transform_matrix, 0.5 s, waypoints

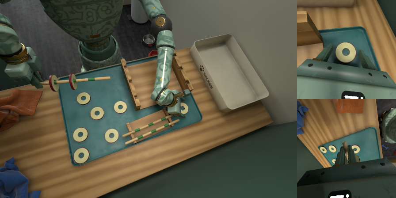R 500 -248 988, 25 -5 -97, -95 17 -25, 10. L 733 325 823, 28 65 -70, 92 -39 0, 80. Base. Camera 843 -2 1527, -28 22 -93, 34 93 12
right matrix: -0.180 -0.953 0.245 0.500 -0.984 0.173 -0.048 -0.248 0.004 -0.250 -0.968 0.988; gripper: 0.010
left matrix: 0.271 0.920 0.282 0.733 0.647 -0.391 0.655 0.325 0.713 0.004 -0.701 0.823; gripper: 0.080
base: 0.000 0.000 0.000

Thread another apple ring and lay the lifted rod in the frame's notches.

right matrix: -0.180 -0.953 0.246 0.500 -0.984 0.173 -0.047 -0.248 0.002 -0.250 -0.968 0.988; gripper: 0.000
left matrix: 0.272 0.920 0.282 0.734 0.647 -0.392 0.654 0.324 0.713 0.005 -0.702 0.821; gripper: 0.074
